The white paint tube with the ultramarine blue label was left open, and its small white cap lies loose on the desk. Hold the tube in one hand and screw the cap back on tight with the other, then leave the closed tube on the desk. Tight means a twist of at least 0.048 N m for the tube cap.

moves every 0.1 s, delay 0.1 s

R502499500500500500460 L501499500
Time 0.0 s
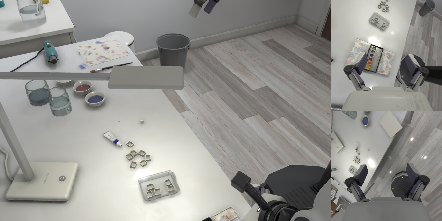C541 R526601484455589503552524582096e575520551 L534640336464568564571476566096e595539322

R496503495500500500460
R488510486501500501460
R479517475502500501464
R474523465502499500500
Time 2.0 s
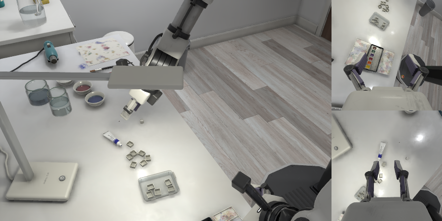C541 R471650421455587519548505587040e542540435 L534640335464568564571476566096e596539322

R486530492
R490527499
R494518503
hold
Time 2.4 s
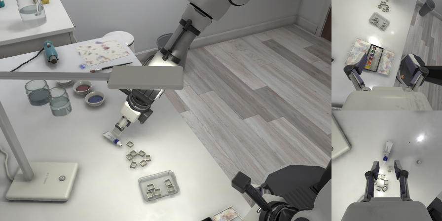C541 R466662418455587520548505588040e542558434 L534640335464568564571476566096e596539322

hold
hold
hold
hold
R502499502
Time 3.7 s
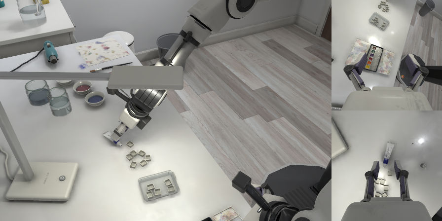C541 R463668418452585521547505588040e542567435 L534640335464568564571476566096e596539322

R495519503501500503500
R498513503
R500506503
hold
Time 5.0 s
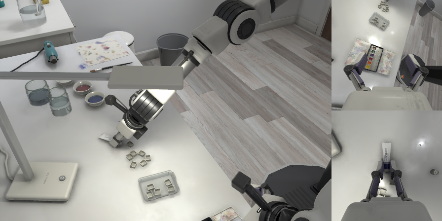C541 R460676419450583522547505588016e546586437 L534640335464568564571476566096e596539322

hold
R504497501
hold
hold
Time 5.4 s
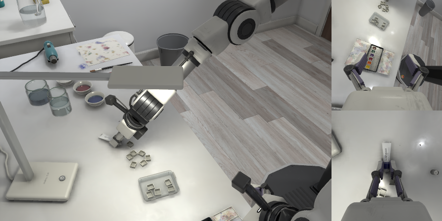C541 R460676419449583522547505588016e546585437 L534640335464568564571476566096e596539322

hold
hold
R506487501 L503501506502499502460
R511476498499500499500 L504503511503498503460
R521467492494501494500 L506504515505497504460
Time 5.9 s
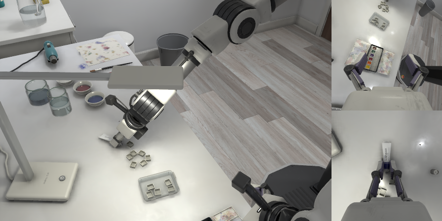C541 R461675418449583523547505588016e545583437 L534641336463567564571476566092e596539322

R531467489489503489500 L506503517506497505467
R537472485484505484500 L507504518508496507500
R540479483481506480500 L507504519509496508500
R539485482480506478500 L506505519510495508500
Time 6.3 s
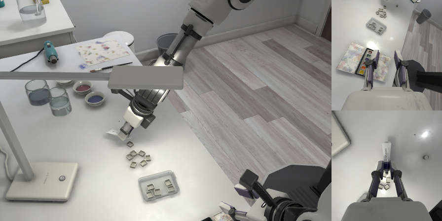C541 R470664414459590513550511586016e542558434 L536642342457560568570475567040e595541323

R537487483480506477500 L505504518510495508500
R534489483481506477500 L505504516509495508500
R533489483481507476500 L506503516509496508500
R533489483482507476500 L506503515510496508500
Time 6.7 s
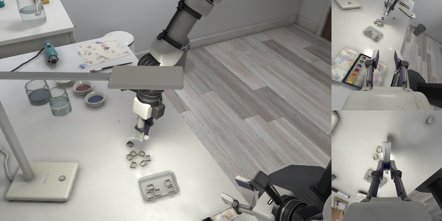C541 R484659407486599492561516578016e541547436 L538644349446546571568474568040e594546323

R532489484483506476500 L506503515510496508500
R532489484484506475500 L506504515510495508500
R531489484484506474500 L505503516510496508500
R531489484485505474500 L506504516510496508500
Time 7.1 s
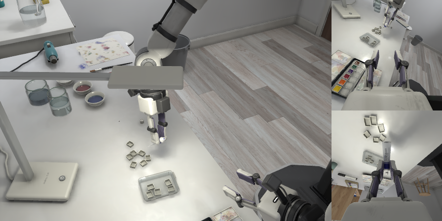C541 R496655401514595471572511569016e539547440 L540646354438531573567472569040e593553324

R531488484486505474500 L505503516510496508500
R532488484487504473500 L506503516510496508500
R534487484487504472500 L506504517510496508500
R536487483488503472500 L507504516509496508500
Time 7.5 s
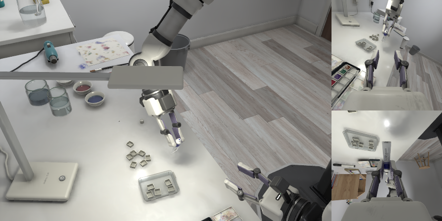C541 R507651394541578453578497563016e538553442 L542647361432514572566470568040e592562327

R537486483489503473500 L506504516508497507500
R538486482490502474500 L506503515507497506500
R537486483491501476500 L506503514506498505500
R533487484493501480500 L506503512505498504500
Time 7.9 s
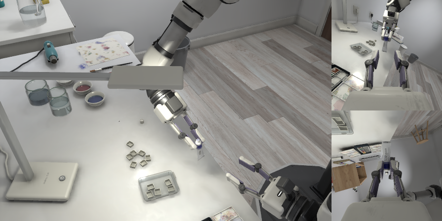C541 R521646388562553442576478561016e538561441 L544649367428500570566468568040e591571332

R528490487495500485500 L504502511504499503500
R517493492497500491500 L503501507
L502500503
R502498500
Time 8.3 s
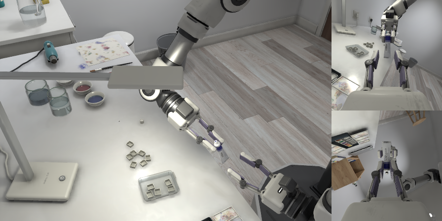C541 R531643382571535439570467563016e540564438 L545650371427493568566467567040e591575335

hold
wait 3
R502499500 L502498501
hold
hold
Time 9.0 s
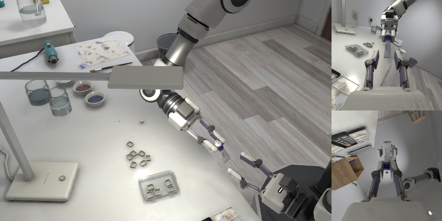C541 R531643382571534438570467563016e540565438 L545650371427494568566467567040e591575335

hold
L494498507502501500500
L488498513503501500500
L485497517503502500500
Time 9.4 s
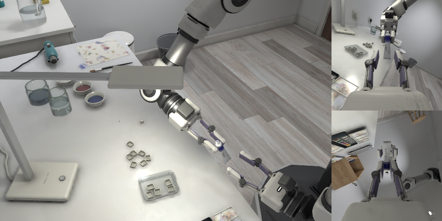C541 R531643382571534438570467563016e540565438 L544650372428492569567466566040e591575335

L486497515502501500500
L489497513
R502499500 L492498509501500500500
L496499505
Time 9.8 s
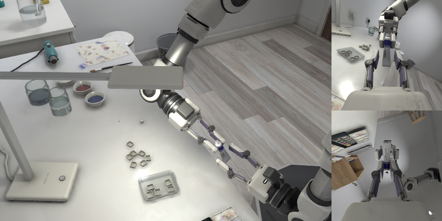C541 R531643382571534438570467563016e540565438 L539649377429491570568465565040e589576341

L499499502
hold
L501499500500500501474
L501499500
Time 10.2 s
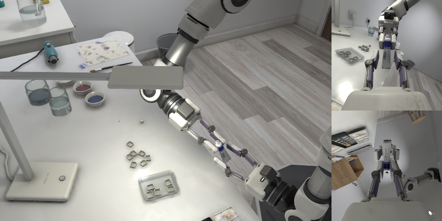C541 R531643382571534438570467563016e540565438 L538649379429490570568464564040e589577342

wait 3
L501499500500500500494
hold
hold
R502499501500500500518
hold
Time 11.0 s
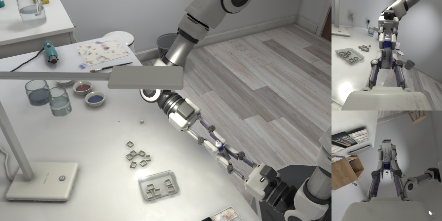C541 R531643382571534438570467563016e540565438 L538649379429490570568465564020e589577342

R501499500
hold
R496497505500500501500
R487492514
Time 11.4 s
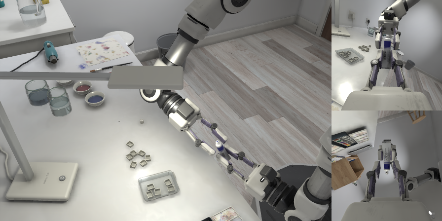C541 R531643382571533438570467563034e540565438 L538649379429490570568465564020e589577342

R476491525500499506500
R468496534502497513500
R464504540504495521500
R464509542505493525500
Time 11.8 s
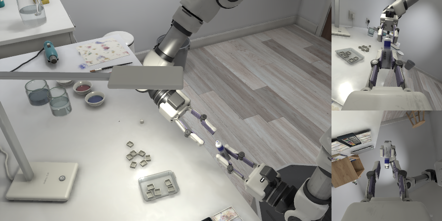C541 R523641390569540440572472564034e537563444 L538649379429490570568465564020e589577342

R466512541506491528500 L499500498498499500500
R468513539507489529500 L493502494494499500500
R471513537508488529500 L487503490488499500500
R471512536509487528500 L484505488484499500500
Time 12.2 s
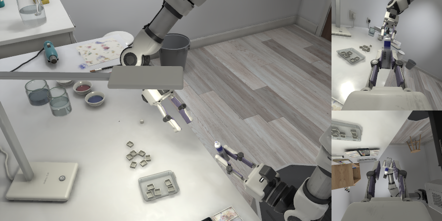C541 R509645406557565450571492570034e534556451 L536650378428492569568467566020e589577342

R472512535510486527500 L484505488481498499500
R472512535511485526500 L485505489481498499500
R471512537512484526500 L485505489480499499500
R469512539513484526500 L485505490480501500500
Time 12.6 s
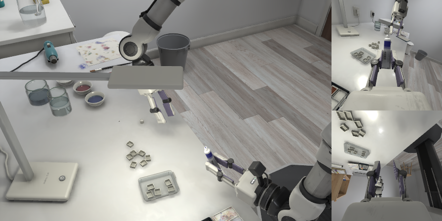C541 R497651420537587468557506582034e534549454 L530652373427508568566482573020e588571341

R468512538513484524500 L486504490480501499500
R468513538513485521500 L486504489480501499500
R472516534512487517500 L486505488481502499500
R477520529511489514500 L485505488482502499500
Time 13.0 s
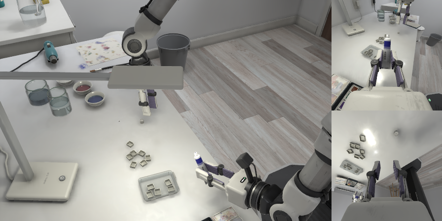C541 R485656435513598488537506593034e533547457 L524655370428526565567502574020e587565341

R486523518508493510500 L486504489485502499500
R494523508505496506500 L488503491488502499500
R500518502 L491502493492502499500
hold
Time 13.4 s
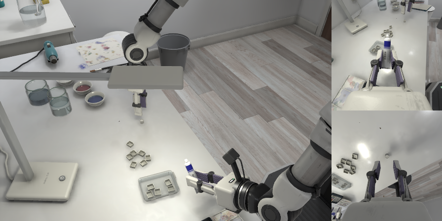C541 R478665444501600499527501596034e533554458 L518657366431540560570516570020e587563341

hold
R502499500
hold
R502501500
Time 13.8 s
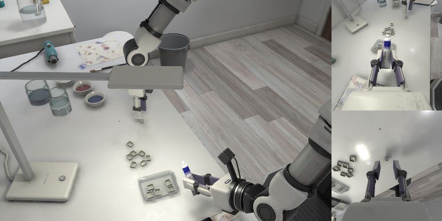C541 R478667444500600500526500597034e533556457 L516657365432543559571518569020e587563341

R502507499
R502514500
R502517500500499501500
R502517500
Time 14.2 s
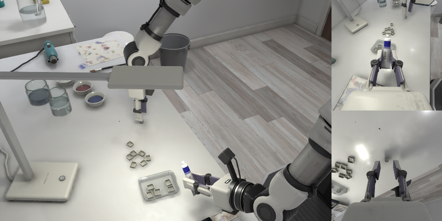C541 R478670443500600500526500597034e533560457 L516657365432542559571518569020e587563341

R501513500
R502510500
R502505500
hold
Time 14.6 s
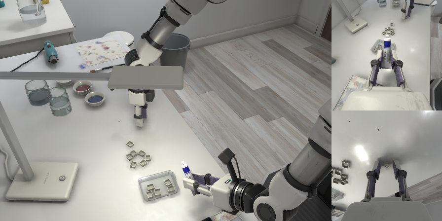C541 R478676444500600500525500597034e534566457 L516657365432542559571518569020e587563341

hold
R502498500500500500475
hold
hold
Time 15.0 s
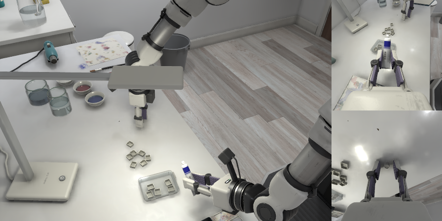C541 R478677444500600500525500597033e534567457 L516657365432542559571518569020e587563341

hold
hold
hold
R502487500500500500496
R503475498
